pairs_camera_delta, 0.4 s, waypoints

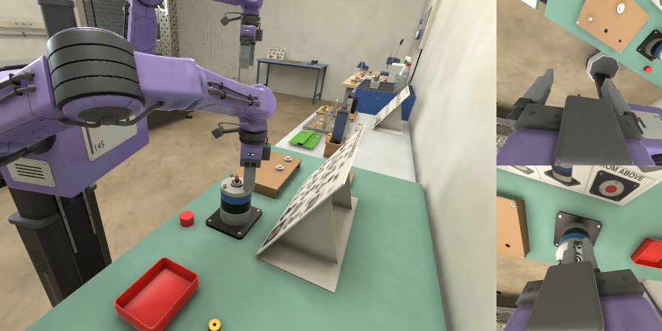R 2 47 677, -7 88 46, -5 46 -89, 15. L -3 -374 942, -7 88 46, -17 45 -88, 94. Base. Camera 488, 7 -88 -46

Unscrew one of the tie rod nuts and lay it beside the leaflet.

R: position x=+0 y=-4 z=-2 rotation rx=-1.0 ry=+12.8 rz=+6.7 | L: position x=+0 y=+1 z=+1 | base forward=+0 left=+0 turn_left=+0.0
